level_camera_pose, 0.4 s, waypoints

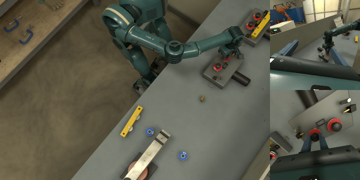R 343 1346 702, 0 100 1, -82 1 -58, 25. L 434 1063 959, 8 15 -98, -94 34 -2, 110. Base. Camera 1438, -10 93 36, 99 11 0
R586837425500600501418501442025 L609766490508515402406534498110 B500500500

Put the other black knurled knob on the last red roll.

R586837425500600500405500530000
